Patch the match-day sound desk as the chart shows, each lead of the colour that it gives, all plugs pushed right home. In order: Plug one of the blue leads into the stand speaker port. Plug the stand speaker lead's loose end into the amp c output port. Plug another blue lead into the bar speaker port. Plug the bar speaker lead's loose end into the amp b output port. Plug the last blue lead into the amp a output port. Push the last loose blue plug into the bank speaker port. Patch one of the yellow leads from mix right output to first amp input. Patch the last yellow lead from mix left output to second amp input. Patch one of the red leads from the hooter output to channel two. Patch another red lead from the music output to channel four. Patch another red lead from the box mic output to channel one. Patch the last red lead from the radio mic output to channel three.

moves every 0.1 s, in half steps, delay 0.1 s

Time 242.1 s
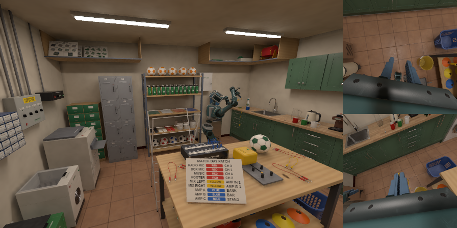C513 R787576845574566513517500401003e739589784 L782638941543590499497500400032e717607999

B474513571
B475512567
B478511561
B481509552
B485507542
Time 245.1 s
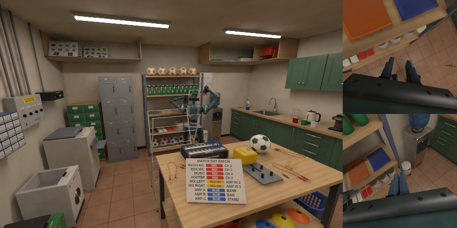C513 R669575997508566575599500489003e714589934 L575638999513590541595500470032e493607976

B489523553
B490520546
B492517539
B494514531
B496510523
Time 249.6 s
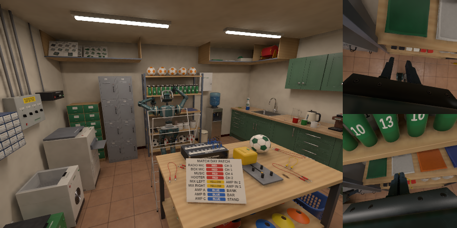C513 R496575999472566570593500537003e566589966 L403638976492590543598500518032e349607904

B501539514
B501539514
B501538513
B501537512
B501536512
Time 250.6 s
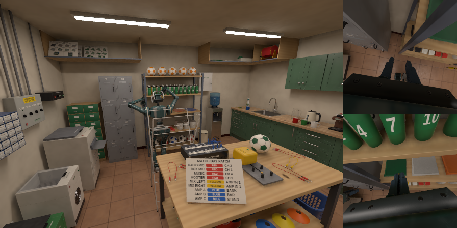C513 R446575991465566567589500546003e520589962 L356638957488590542596500527032e310607880

B501530510
B501529510
B501528510
B501526509
B500524508
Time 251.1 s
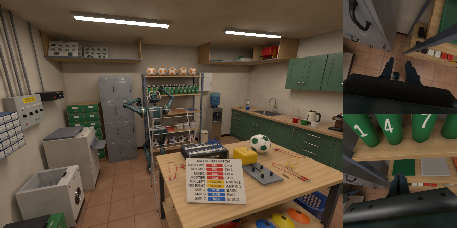C513 R427575986463566565587500550003e501589960 L338638948487590541595500531032e296607870

B500523508
B501521508
B501520507
B501518506
B500516505
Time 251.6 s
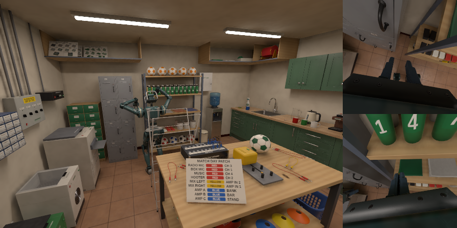C513 R412575981461566564585500552003e488589958 L324638941485590541594500534032e285607862

B500514505
B500513505
B501511504
B501509503
B500507502
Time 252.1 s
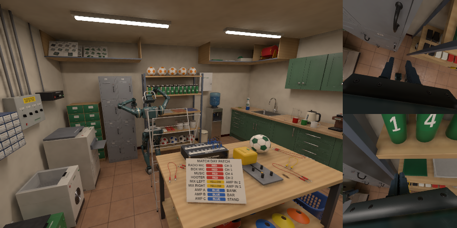C513 R404575978460566563584500554003e481589956 L316638936485590541593500536032e279607857

B500505502
B500503501
hold
hold
hold
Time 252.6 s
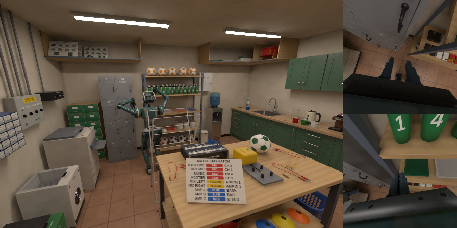C513 R402575977459566563584500554003e479589956 L315638935484590541593500536032e278607856

hold
hold
hold
hold
hold
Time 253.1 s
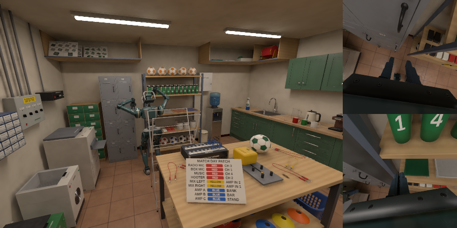C513 R402575977459566563584500554003e479589956 L315638935484590541593500536032e278607856

hold
hold
hold
hold
hold
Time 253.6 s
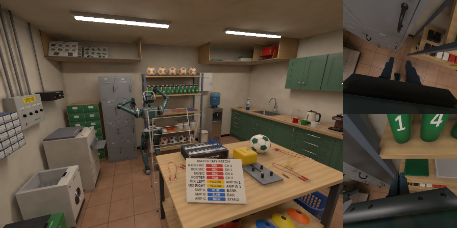C513 R402575977459566563584500554003e479589956 L315638935484590541593500536032e278607856

hold
hold
hold
hold
hold
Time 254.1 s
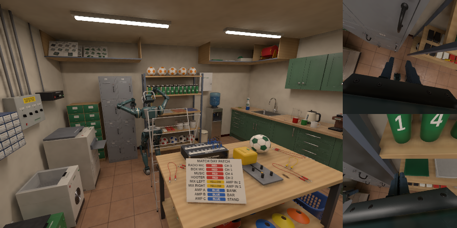C513 R402575977459566563584500554003e479589956 L315638935484590541593500536032e278607856

hold
hold
hold
hold
hold
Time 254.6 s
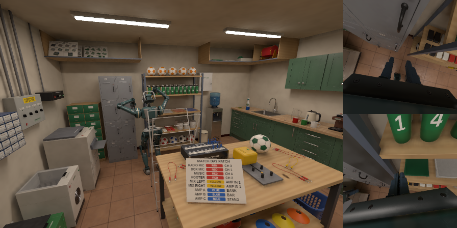C513 R402575977459566563584500554003e479589956 L315638935484590541593500536032e278607856

hold
hold
hold
hold
hold
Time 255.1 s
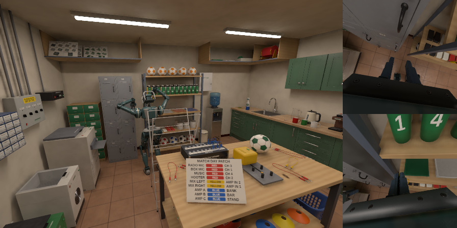C513 R402575977459566563584500554003e479589956 L315638935484590541593500536032e278607856

hold
B500501502
B500504509
B500507515
B500506513
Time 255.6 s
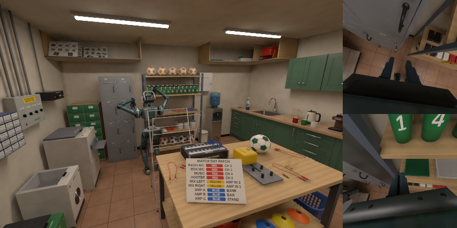C513 R399575977458566562583500555003e476589957 L313638933484590540593500538032e277607852

hold
B500500501
B500501502
B500502505
B500503507
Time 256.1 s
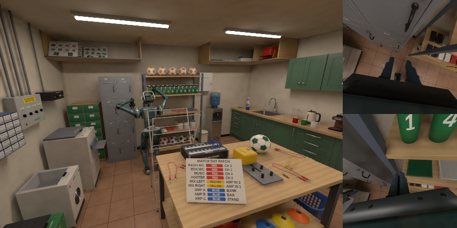C513 R395575976457566561582500557003e473589957 L310638931483590540592500540032e276607849

B500504508
B500505510
B499505511
B499505512
B500506513
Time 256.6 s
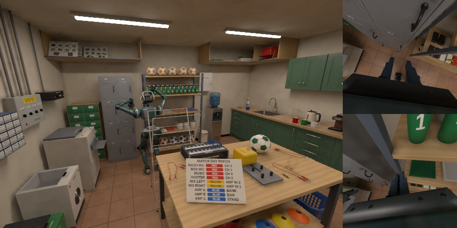C513 R389575974455566560580500560003e467589959 L305638926481590539590500543032e275607843

B500507515
B500507516
B500507516
B500507516
B500508517
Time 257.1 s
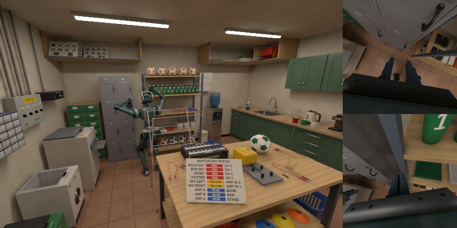C513 R379575971451566557576500565003e458589960 L299638918479590538588500548032e273607833

B500508517
B499508517
B499508517
B500508517
B500507516
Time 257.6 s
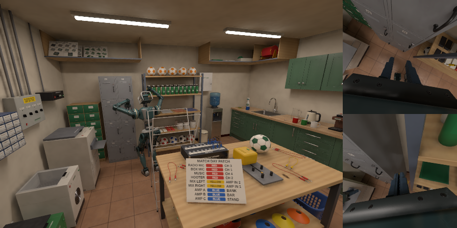C513 R369575967448566554572500570003e448589961 L292638908477590537584500554032e271607822

B500507516
B500507515
B500506514
B500506513
B500506512
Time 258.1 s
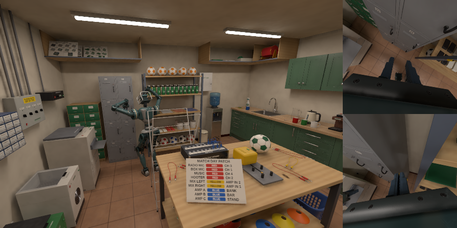C513 R359575963445566551568500574003e439589962 L286638900475590535581500559032e271607813

B499505511
B499504509
B500503508
B500503506
B500502505
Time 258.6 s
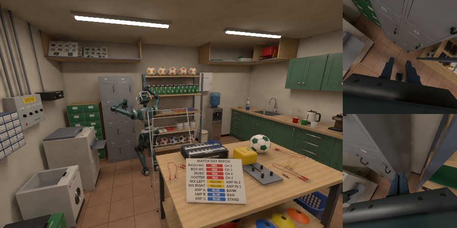C513 R354575960443566549565500576003e434589962 L283638894473590534579500562032e271607807

hold
B500501502
hold
hold
B500500501
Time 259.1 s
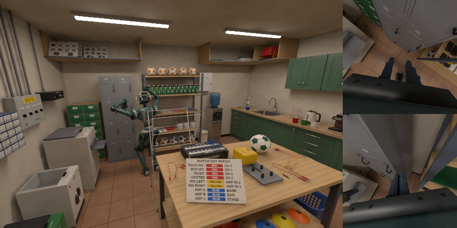C513 R352575959442566548564500577003e433589962 L282638893473590534578500562032e271607806

B500501502
B500501503
B500501503
B500502503
B500502504
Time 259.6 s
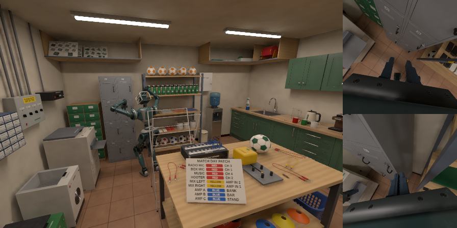C513 R351575958442566548563500577003e431589962 L281638892473590534578500563032e271607804

B500502505
B500502505
B500503506
B500503506
B500503506
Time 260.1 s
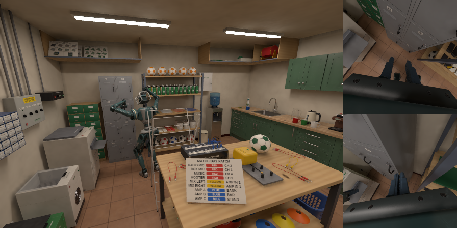C513 R348575957441566546562500579003e428589962 L280638889472590533576500565032e271607801

B500503507
B500503508
B500504508
B500504507
B500504508
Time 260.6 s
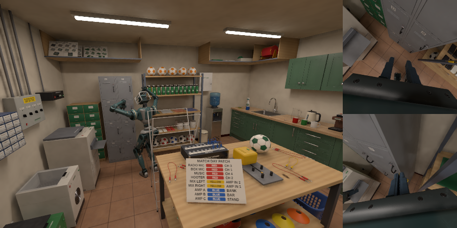C513 R344575954440566545560500580003e424589961 L277638884471590532574500567032e271607796

B500503508
B500503508
B500504509
B500504509
B500504509
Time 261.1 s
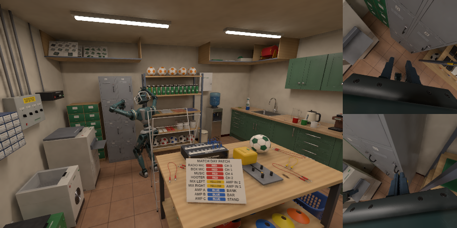C513 R339575951438566543557500582003e419589961 L275638879470590531572500569032e272607791

B500504509
B500504509
B499504508
B499504508
B500504508
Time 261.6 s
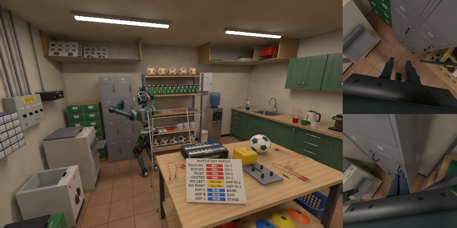C513 R335575948437566541554500584003e414589960 L273638873469590530570500571032e273607785

B500504509
B500504508
B500504508
B500503507
B500503507
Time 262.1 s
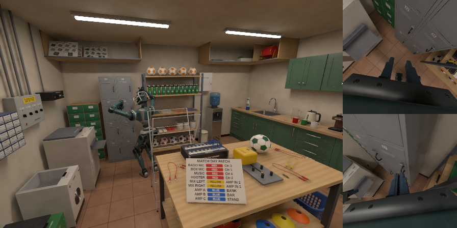C513 R330575944436566539552500586003e409589959 L271638868468590530568500574032e273607780

B500503507
B500503506
B500503506
B500502506
B500502505
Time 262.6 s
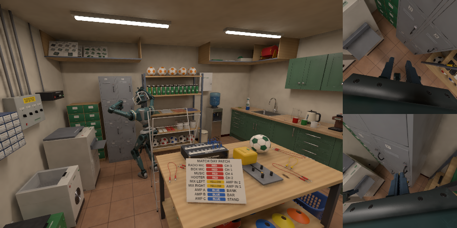C513 R327575942435566537549500587003e405589959 L269638864467590529566500575032e274607776

B500502504
B500502504
B500501503
B500501503
hold
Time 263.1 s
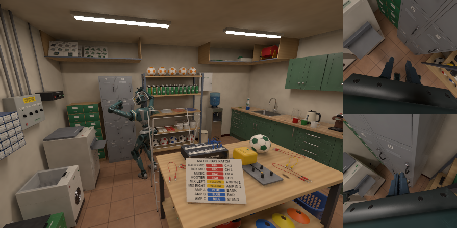C513 R325575940434566536548500588003e403589958 L268638862467590528565500576032e274607774

B500501502
hold
hold
B500504508
B500510521
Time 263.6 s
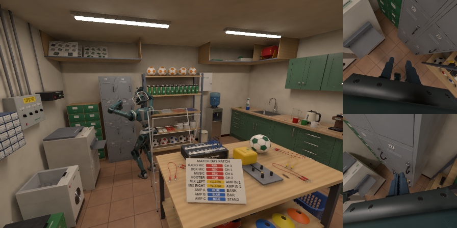C513 R324575940434566536548500588003e401589958 L268638861467590528564500577032e275607772

B499514531
B499513528
B500507514
B501501503
B501500501
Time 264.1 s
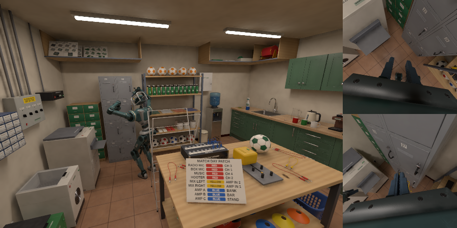C513 R313575929431566531540500591003e390589955 L264638846465590526558500582032e278607760

B502502505
B503503508
B504504510
B505505511
B506506513
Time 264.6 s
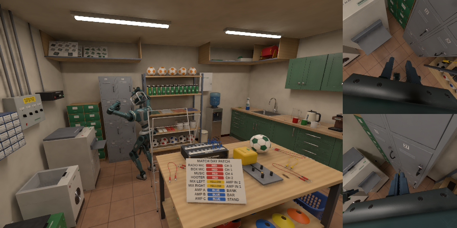C513 R309575928431566528538500593003e384589955 L262638844464590524556500583032e278607757

B506507514
B507507515
B507507515
B507507516
B507508516
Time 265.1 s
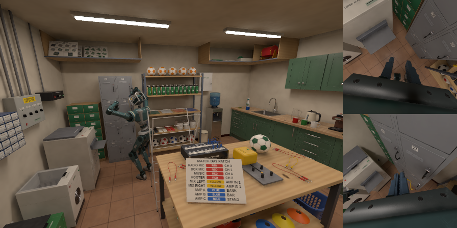C513 R299575923429566525533500594003e372589953 L257638836463590522551500586032e278607749

B507508516
B507507515
B506506515
B506506513
B505505512
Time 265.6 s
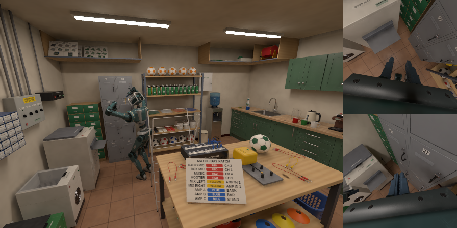C513 R289576916428566520527500596003e361589951 L252638827461590520546500589032e278607742

B504504510
B504504508
B503503506
B502502504
hold
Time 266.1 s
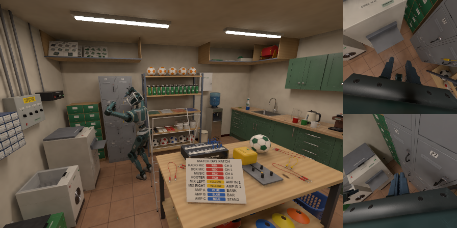C513 R284575912427566518524500597003e355589950 L250638822461590519543500590032e278607739

hold
B500500501
hold
B501501502
B501501503
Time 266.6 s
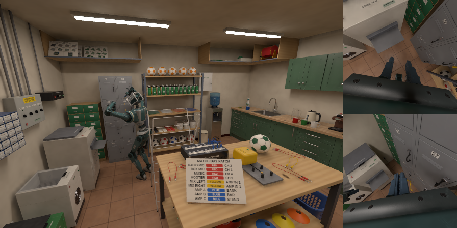C513 R284575912427566518524500597003e354589950 L250638821461590519542500591032e278607738

B501502503
B502502503
B502502504
B502502505
B502502505
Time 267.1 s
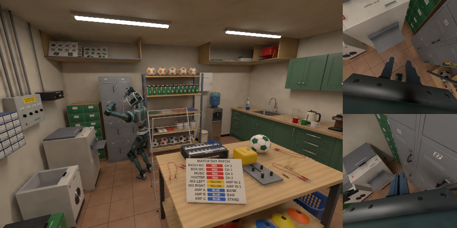C513 R281575910427566517522500598003e351589949 L249638819460590518541500591032e279607736

B503502505
B503502506
B503503507
B503503507
B503503507
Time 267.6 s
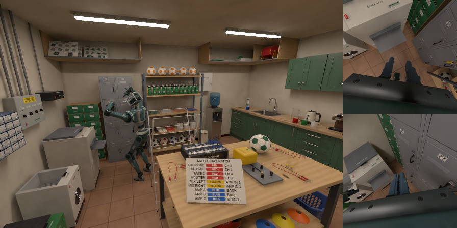C513 R278575907426566515520500598003e347589948 L247638816460590517539500592032e279607733

B503503507
B503504507
B503504508
B503504508
B504504508
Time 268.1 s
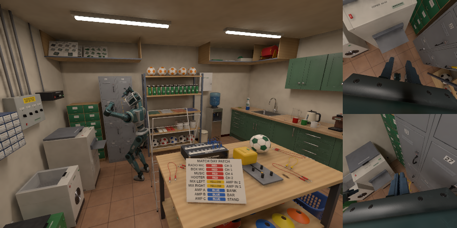C513 R273575903426566513517500599003e341589946 L246638811460590516536500593032e280607730

B504504508
B504503509
B504503509
B504504508
B503504508
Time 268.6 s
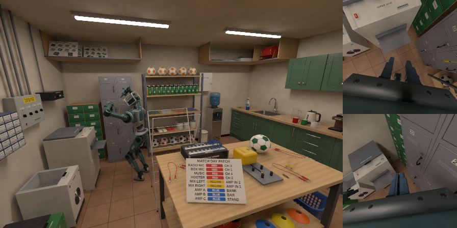C513 R269575899426566510514500599003e335589944 L244638806459590515533500594032e280607726

B503504508
B504504508
B504504508
B504503508
B503503508
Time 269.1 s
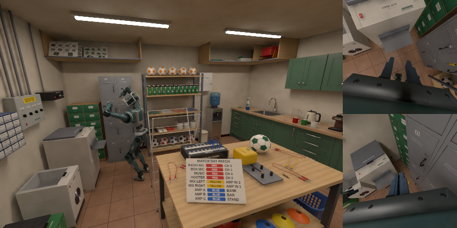C513 R264575895425566508511500599003e329589941 L242638801459590513530500595032e281607722

B503503508
B503504507
B503503507
B503503507
B503503506
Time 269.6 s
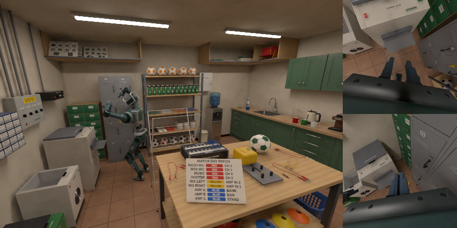C513 R260575891425566506508500600003e323589939 L241638796458590512528500596032e282607718

B503503505
B502502505
B502502505
B502502505
B502502504
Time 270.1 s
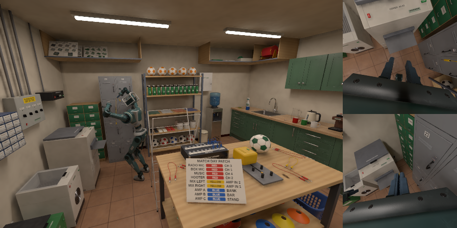C513 R257575888425566504506500600003e320589938 L240638793458590511526500597032e283607716

B501501503
B501501502
B501501502
hold
B500500501
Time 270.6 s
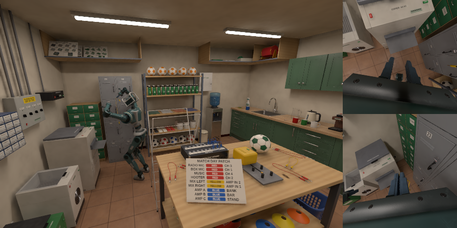C513 R256575886425566504505500600003e318589937 L239638791458590511525500597032e283607715

hold
B501501501
B501502503
B502502505
B503502506
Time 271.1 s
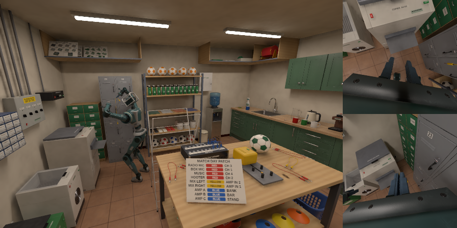C513 R255575885425566503504500600003e317589936 L239638790458590511524500597032e284607714

B504503507
B504505509
B505505511
B505506513
B506506514
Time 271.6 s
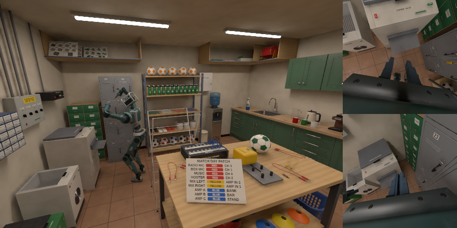C513 R250575880425566500501500600003e310589933 L238638784457590509521500598032e285607709

B506506515
B507507515
B507508516
B507508516
B507507516
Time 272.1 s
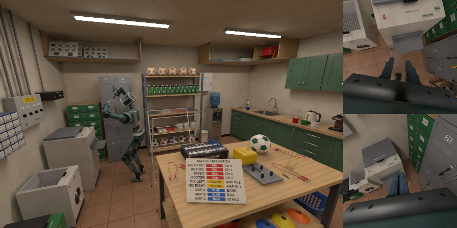C513 R243575871425566496495500600003e299589927 L236638774457590507515500599032e288607702

B507507516
B507507516
B507507516
B507507515
B506506513
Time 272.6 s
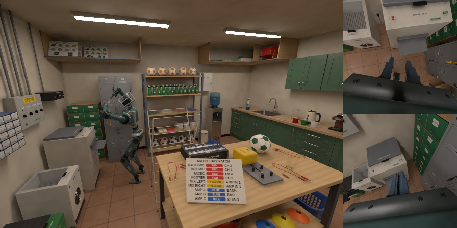C513 R236575861425566491489500599003e288589920 L235638764457590504509500600032e291607695

B505505512
B505505511
B504505510
B503504508
B503503506
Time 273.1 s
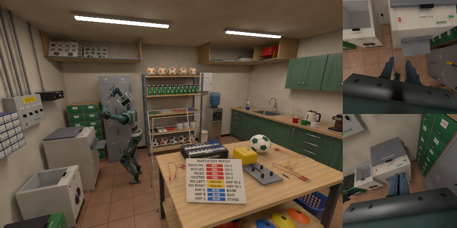C513 R231575853426566488484500599003e282589915 L235638757457590502504500600032e294607691

B502502504
B501501503
hold
hold
hold
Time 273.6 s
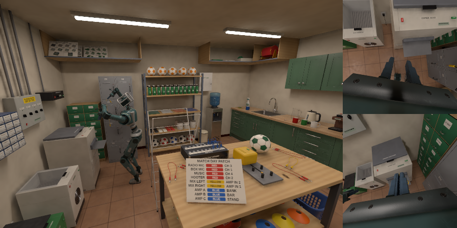C513 R230575851426566487483500599003e280589914 L235638755457590501503500600032e294607690

B501501501
B502501503
B502501503
B501501503
B501502504
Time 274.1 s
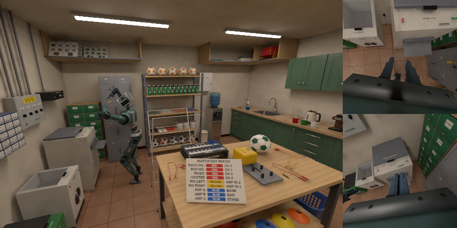C513 R229575850426566487482500598003e279589913 L235638754457590501502500600032e294607689

B502502505
B502502505
B502502505
B503503505
B503503506
